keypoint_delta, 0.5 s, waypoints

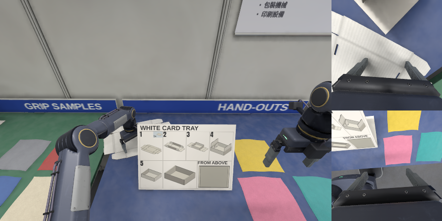R 359 397 270, 0 100 0, 100 0 0, 110. L -179 694 583, 6 100 -7, -76 0 -65, 108. Base. Camera 1510, 0 61 80, 100 0 0

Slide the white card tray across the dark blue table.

R500500500500500501500500501 L495505499510501486503500506 B500500500
